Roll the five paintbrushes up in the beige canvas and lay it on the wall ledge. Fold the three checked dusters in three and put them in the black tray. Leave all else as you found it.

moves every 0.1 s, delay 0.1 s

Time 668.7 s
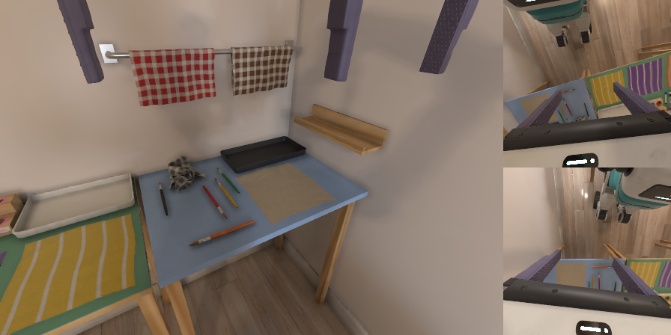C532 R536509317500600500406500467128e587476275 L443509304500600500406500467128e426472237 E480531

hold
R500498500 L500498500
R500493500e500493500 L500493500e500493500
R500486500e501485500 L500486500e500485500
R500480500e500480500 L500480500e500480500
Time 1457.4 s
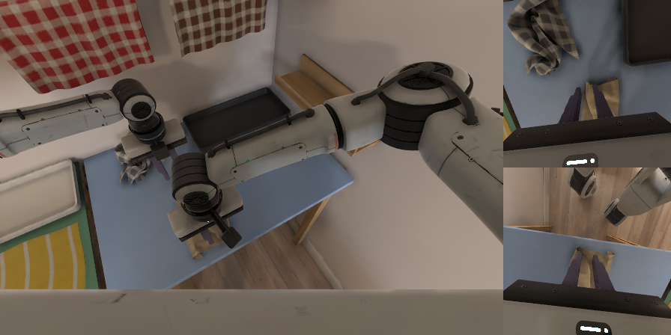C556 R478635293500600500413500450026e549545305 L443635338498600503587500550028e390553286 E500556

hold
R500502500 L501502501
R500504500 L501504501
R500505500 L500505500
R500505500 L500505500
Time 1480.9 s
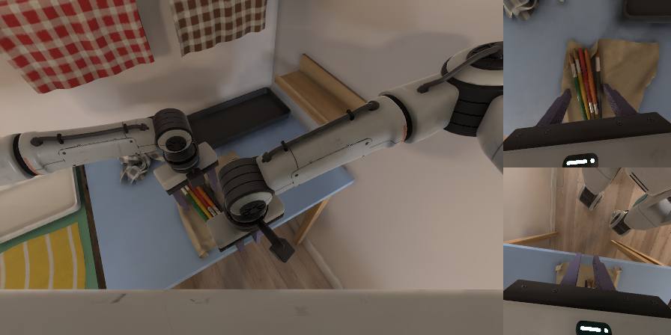C556 R497631288500600500413500451029e566540306 L464640321500600500578500562080e397560289 E500556

L500505500
hold
L500501500
hold
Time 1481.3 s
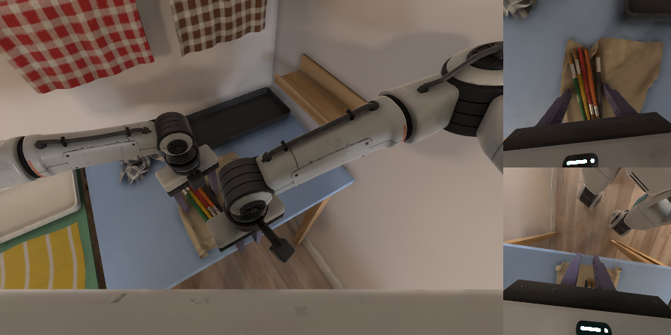C556 R497631288500600500413500451029e566540306 L464641321500600500578500562080e398560289 E500556

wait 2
L501499501500500500496
L502499501
L502500501
L501500500500500500496
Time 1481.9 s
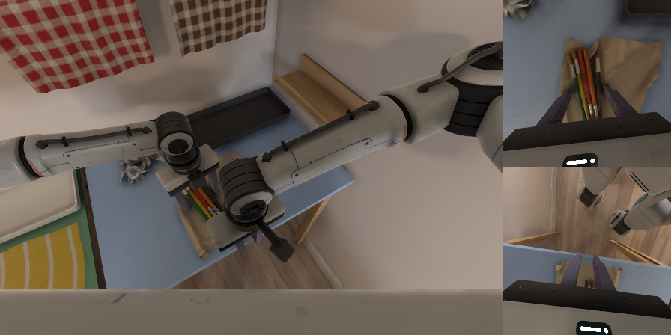C556 R497631288500600500413500451029e566540306 L465641321500600500578500562078e398561289 E500556

L501500500
L500500500500500500496
L500500500
L500500500500500500496
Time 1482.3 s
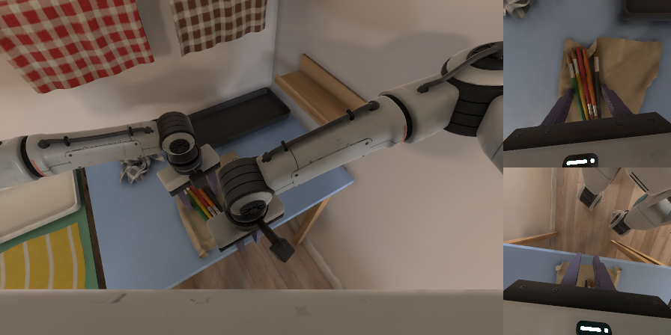C556 R497631288500600500413500451029e566540306 L465641321500600500578500562070e398561289 E500556

hold
L500500500500500500496
hold
L500500500500500500496
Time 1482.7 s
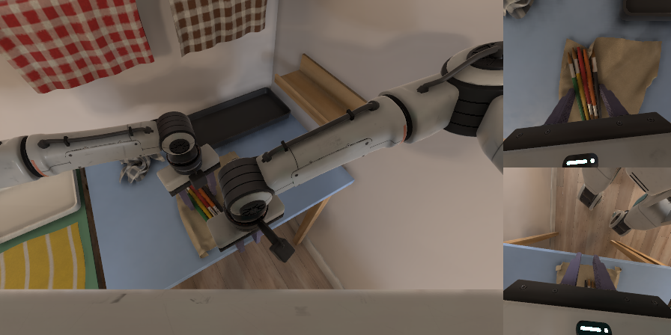C556 R497631288500600500413500451029e566540306 L465641321500600500578500562062e398561289 E500556

hold
L500500500500500500496
hold
L500500500500500500496
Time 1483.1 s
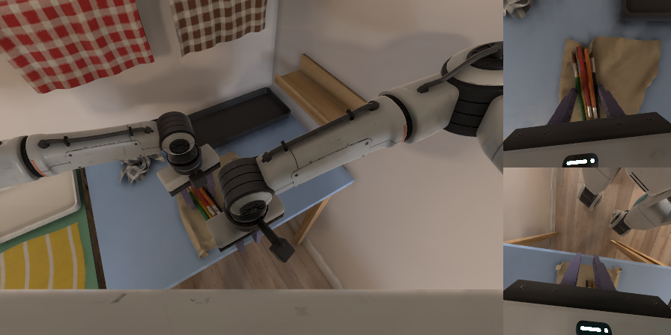C556 R497631288500600500413500451029e566540306 L465641321500600500578500562054e398561289 E500556

hold
L500500500500500500496
hold
L500500500500500500496
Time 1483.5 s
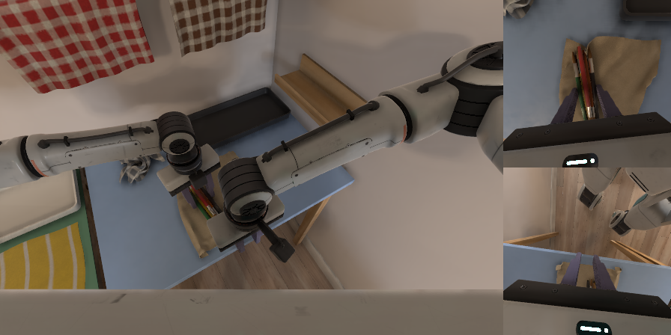C556 R497631288500600500413500451029e566540306 L465641321500600500578500562047e398561289 E500556

hold
L500500500500500500496
hold
L500500500500500500496
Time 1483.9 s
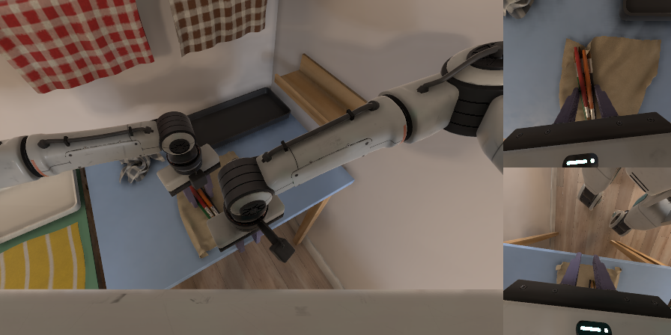C556 R497631288500600500413500451029e566540306 L465641321500600500578500562039e398561289 E500556

hold
L500500500500500500496
hold
hold
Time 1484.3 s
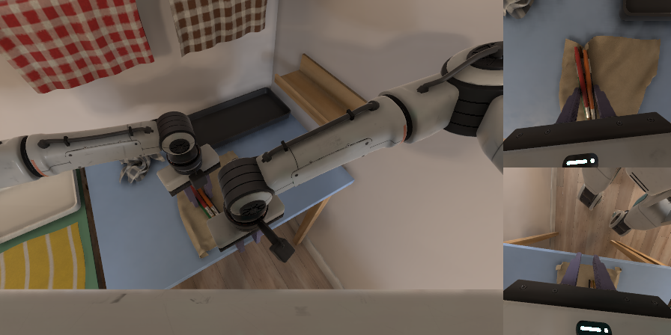C556 R497631288500600500413500451029e566540306 L465641321500600500578500562035e398561289 E500556

hold
L500501500500500500496
hold
hold
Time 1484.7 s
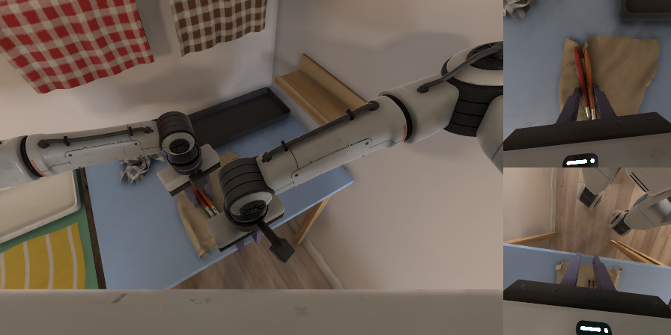C556 R497631288500600500413500451029e566540306 L465641321500600500578500562034e398561289 E500556

L500500500500500500496
hold
L500499500500500500496
hold
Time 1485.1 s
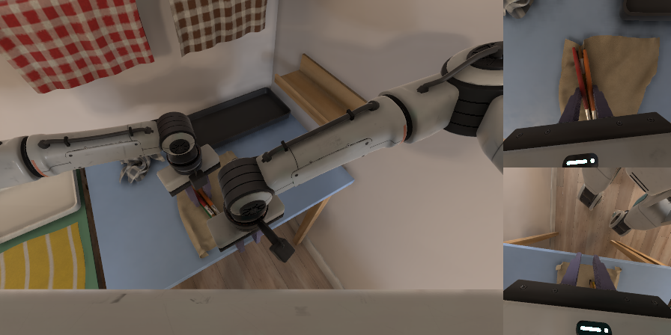C556 R497631288500600500413500451029e566540306 L465642321500600500578500562028e398561289 E500556

hold
hold
hold
hold
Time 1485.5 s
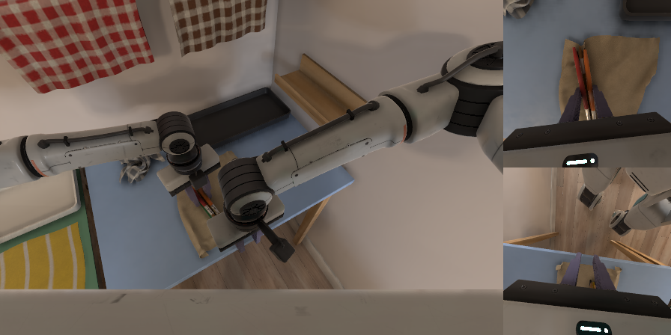C556 R497631288500600500413500451029e566540306 L465641321500600500578500562028e398561289 E500556

hold
hold
hold
hold
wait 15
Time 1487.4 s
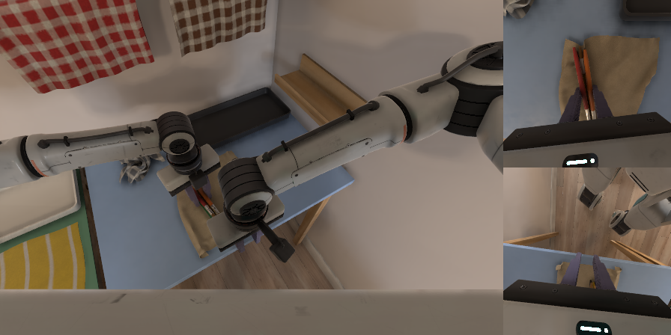C556 R497631288500600500413500451029e566540306 L465641321500600500578500562028e398561289 E500556

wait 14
L500500500500500500506
hold
hold
hold
hold
hold
hold
hold
hold
hold
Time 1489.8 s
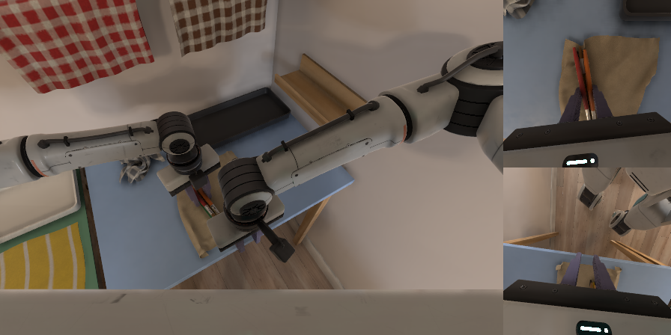C556 R497631288500600500413500451029e566540306 L465641321499600500578500562027e398561289 E500556

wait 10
L501499499
L501498498
L502497498
L502497498
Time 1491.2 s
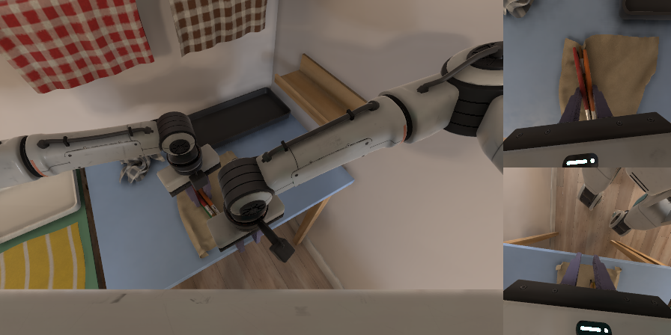C556 R497631288500600500413500451029e566540306 L465641320499600500578500562027e398561289 E500556

L502497497
L502497497
L502497497500500500496e499496501
L503497497
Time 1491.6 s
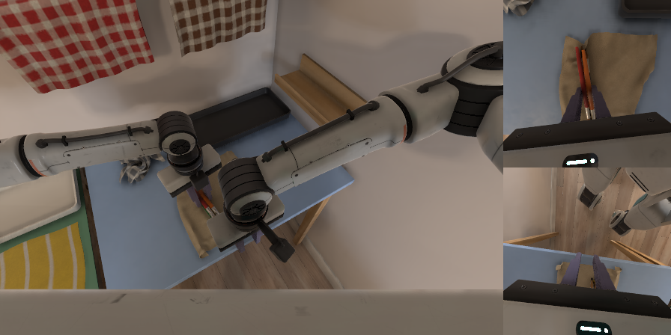C556 R497631288500600500413500451029e566540306 L466639319499600500578500562024e398560289 E500556

L503498497
L502498497
L501498498
hold
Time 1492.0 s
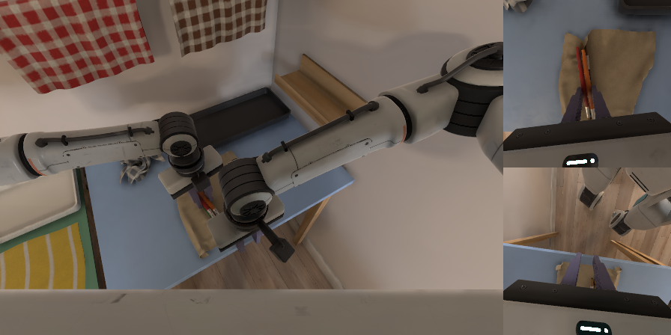C556 R497631288500600500413500451029e566540306 L467639318499600500578500562023e399560290 E500556

hold
hold
hold
hold
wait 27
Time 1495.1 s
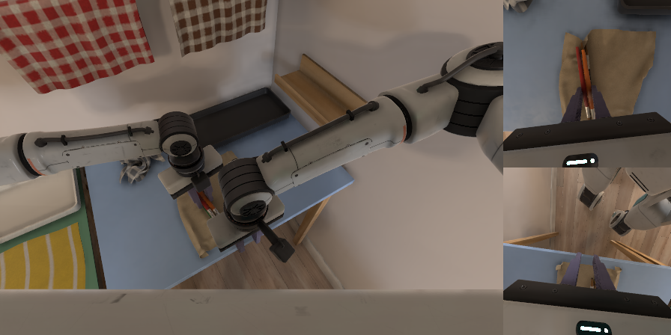C556 R497631288500600500413500451029e566540306 L467638318500600500578500562023e399559290 E500556

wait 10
L501499500
L501497500
L501495500
L501494500
L502494501500501500500
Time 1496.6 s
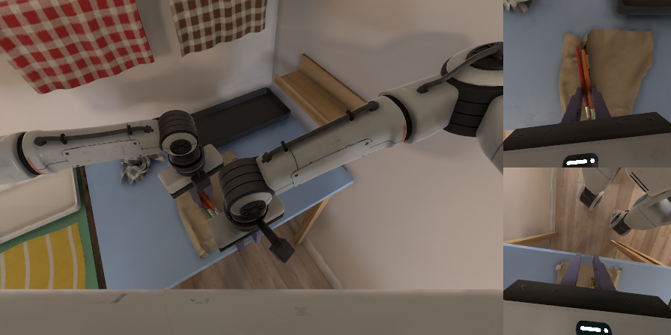C556 R497631288500600500413500451029e566540306 L468637318500600500578500562023e399559290 E500556

L505494502
L508495504500503500500
L511497506500505500500
L513499508500506499500
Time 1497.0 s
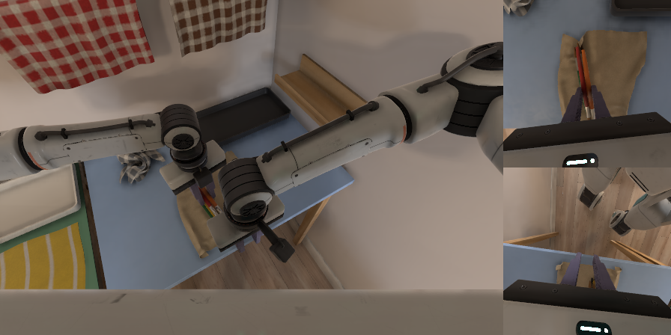C556 R497631288500600500413500451029e566540306 L470635319500600500580500560023e400558292 E500556

L515500509500506499500
L515501509500506500500
L514502508500505500500
L513503507500503500500
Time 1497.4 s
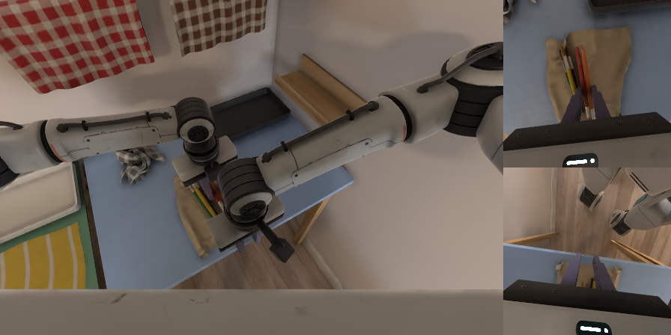C556 R497631288500600500413500451029e566540306 L476635323500600500585500553023e407558295 E500556

L512505507500502500500
L510507506
L509508505
L506507503
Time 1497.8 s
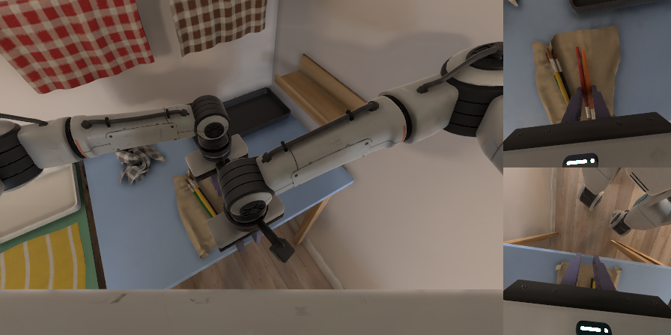C556 R497631288500600500413500451029e566540306 L481637326500600499587500550023e413560297 E500556

L503507502
L501507501
L501506500
L501504500
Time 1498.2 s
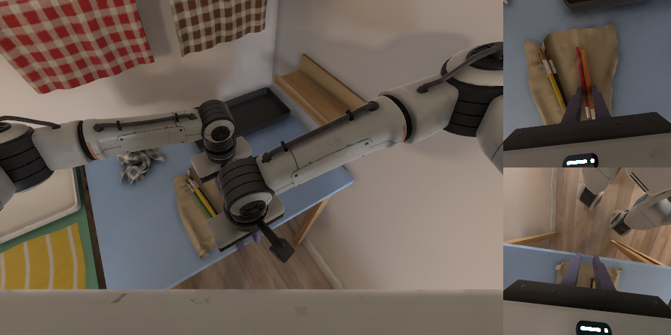C556 R497631288500600500413500451029e566540306 L483640327500600500587500550023e415561297 E500556

L500502500
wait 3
L500500500
hold
hold
L500500500500500500490
hold
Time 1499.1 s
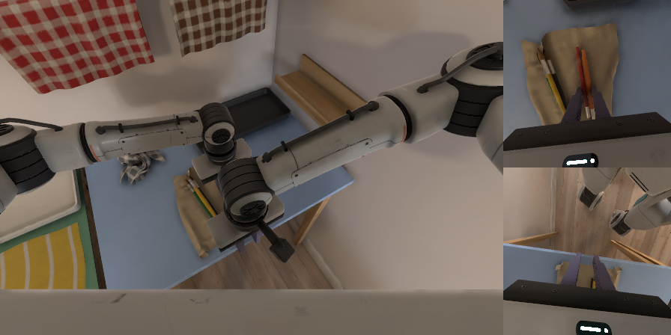C556 R497631288500600500413500451029e566540306 L483641327500600500587500550023e415562297 E500556

hold
hold
hold
hold
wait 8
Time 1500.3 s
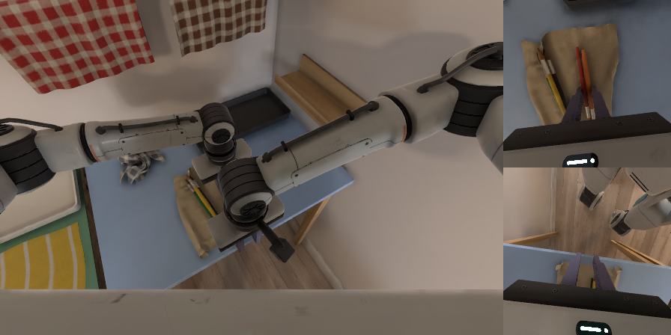C556 R497631288500600500413500451029e566540306 L483641327500600500587500550022e415562297 E500556

hold
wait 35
L500500500500500500510
L500500500500500500505
hold
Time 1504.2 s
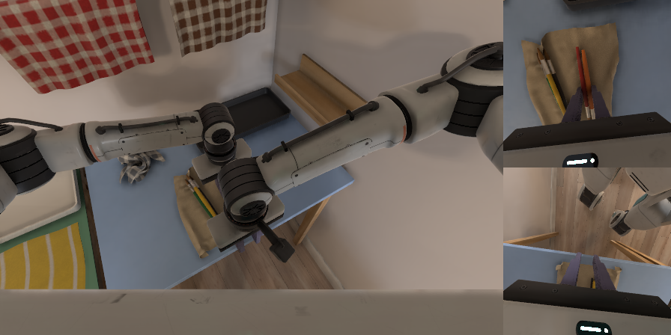C556 R497631288500600500413500451029e566540306 L483641327500600500587500550022e415562297 E500556

hold
hold
hold
hold
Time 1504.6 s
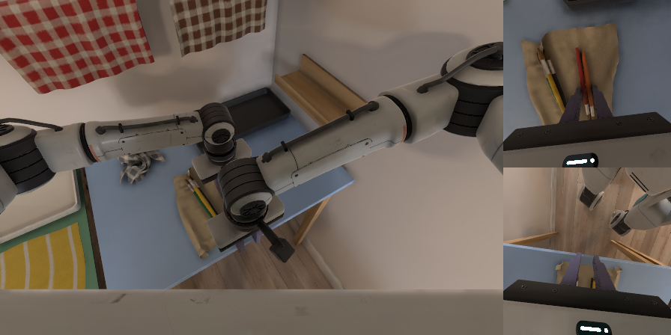C556 R497631288500600500413500451029e566540306 L483641327500600500587500550027e415562297 E500556

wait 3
L500499500
L500497500
L500495500
L500493500
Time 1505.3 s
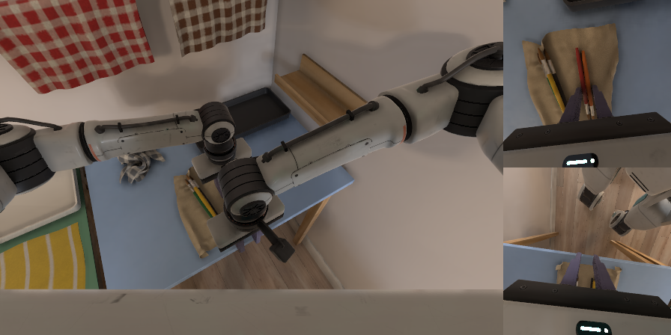C556 R497631288500600500413500451029e566540306 L483640327500600500587500550027e415562297 E500556

L500490500
L499489500
L496490499
L493491498500499500511
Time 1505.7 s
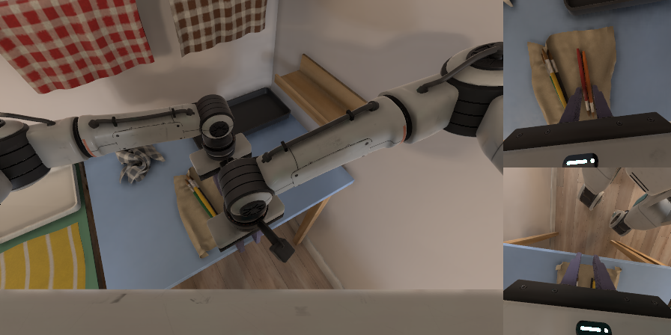C556 R497631288500600500413500451029e566540306 L483636326500600500587500550027e414560298 E500556

L489492497500497500500
L484494495500495500522
L479496493500494500500
L477498492500494500519
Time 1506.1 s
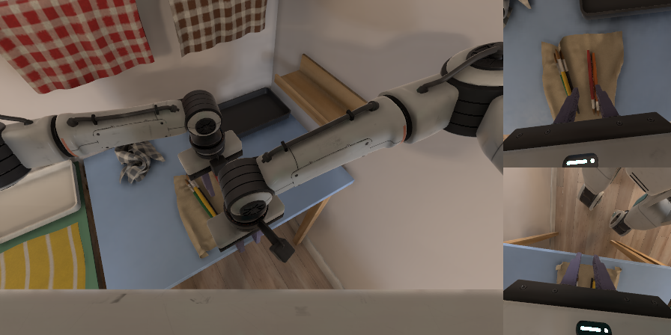C556 R497631288500600500413500451029e566540306 L477633325500600500584500554049e409558296 E500556

L478498493500494500500e479495491
L481498494500495500500
L487498496499497500500
L492499497499498500500
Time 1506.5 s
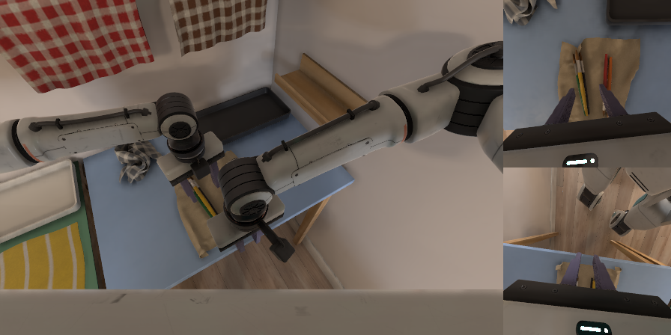C556 R497631288500600500413500451029e566540306 L468632322501600501579499561060e400556292 E500556

hold
hold
hold
L500501500
L499503499500500500491
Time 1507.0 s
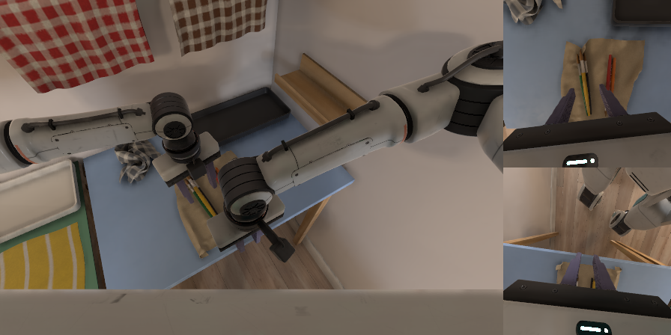C556 R497631288500600500413500451029e566540306 L466632321500600500578500562060e398556291 E500556

L498505498
L497507497500500500482
L497508497
L497509497500501501500
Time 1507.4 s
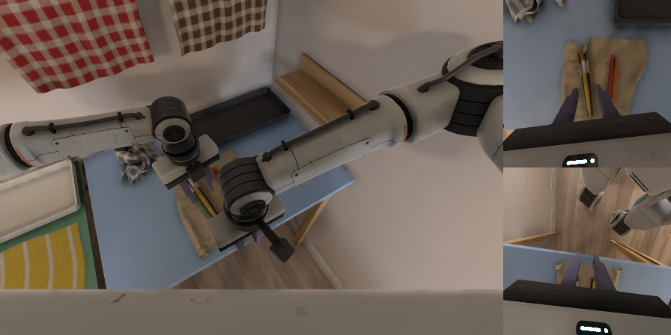C556 R497631288500600500413500451029e566540306 L466634321500600500578500562042e397557290 E500556

L498509497
L499509498
L499508499
L500507500
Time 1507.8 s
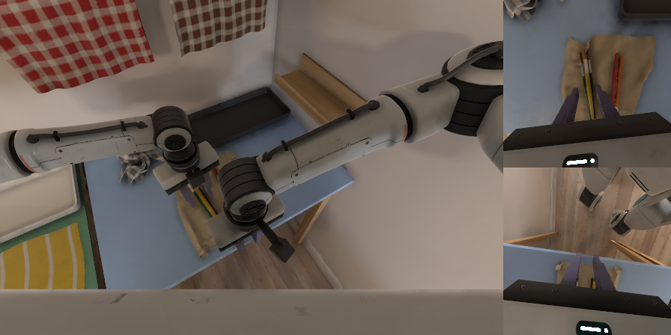C556 R497631288500600500413500451029e566540306 L465638319500600500579500561042e397559289 E500556

L500507501
L500506500
L500504500
L500502500
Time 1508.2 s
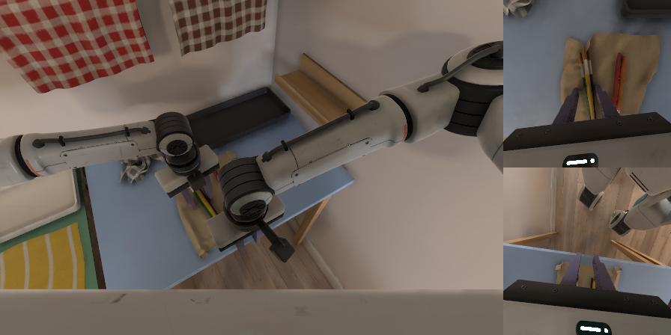C556 R497631288500600500413500451029e566540306 L465641319500600500579500561042e397560289 E500556

hold
hold
L500500500500500500496
hold
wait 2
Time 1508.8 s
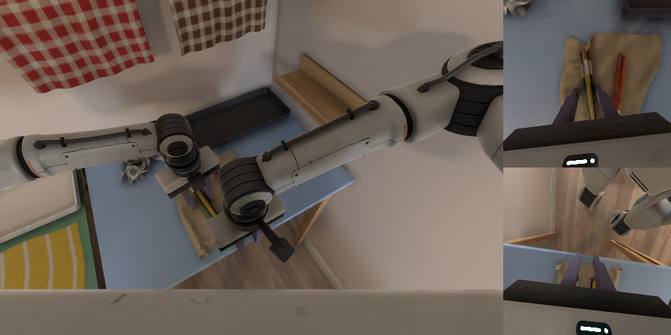C556 R497631288500600500413500451029e566540306 L465641320500600500579500561042e397560289 E500556

L500500500500500500496
hold
L500500500500500500496
hold
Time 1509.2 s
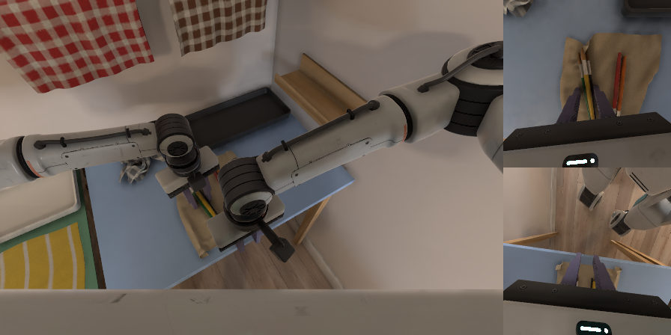C556 R497631288500600500413500451029e566540306 L465641320500600500579500561029e397560289 E500556

L500500500500500500496
hold
L500500500500500500496
hold
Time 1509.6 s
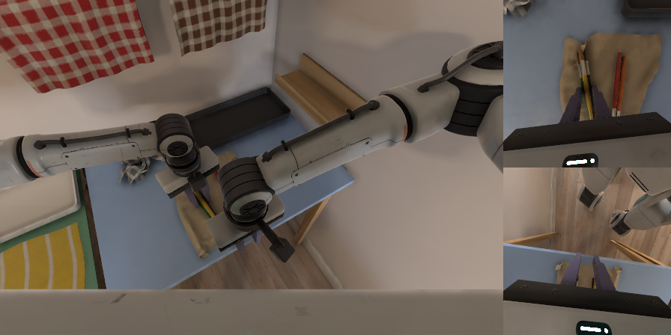C556 R497631288500600500413500451029e566540306 L465641320500600500579500561023e397560289 E500556

L500500500500500500496
hold
hold
hold
hold
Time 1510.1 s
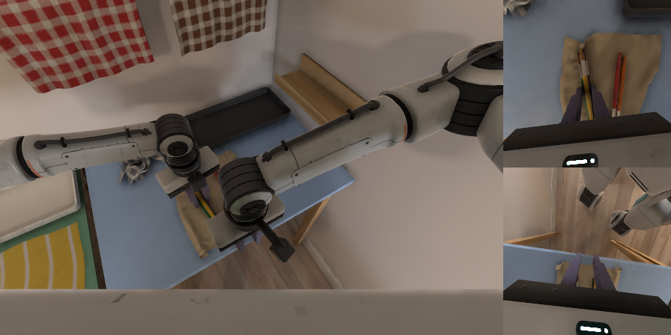C556 R497631288500600500413500451029e566540306 L465641320500600500579500561023e397560289 E500556

hold
hold
hold
hold
hold
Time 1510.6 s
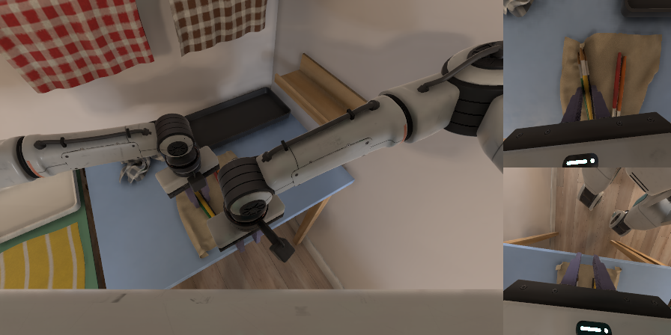C556 R497631288500600500413500451029e566540306 L465641320500600500579500561023e398560289 E500556

hold
hold
hold
hold
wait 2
